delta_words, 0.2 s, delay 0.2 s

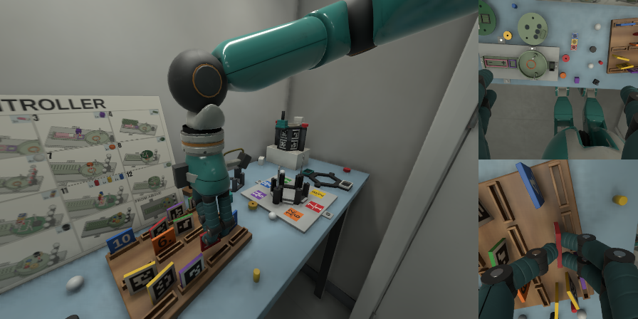R -52 217 220, -1 100 -1, 61 0 -80, 0, tips 0 -7 144, 12 8 146, -12 8 146. L -312 -35 40, 0 100 0, 74 0 67, 126, tips 0 75 145, 12 -74 147, -12 -74 147. Base. Head -42 21. Camera 287, 0 36 93, 100 0 0

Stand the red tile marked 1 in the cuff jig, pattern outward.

R right 18 up 76 away 13 cw 13t500530480i500475486m500475486 L right 0 B500500500
